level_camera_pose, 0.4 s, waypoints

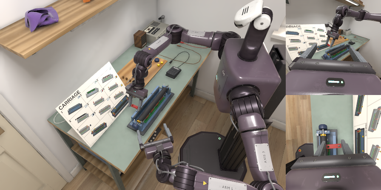R -96 899 718, -21 91 -35, -86 0 51, 51. L -1 764 475, -24 10 96, 97 -1 25, 110. Base. Camera 1032, -4 75 67, 100 5 0
R476725429479591465414500551051 L500691369476510596597499525110 B500500500

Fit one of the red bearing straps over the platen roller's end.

R478729412477591466417500555041 L500691369476510596597500525110
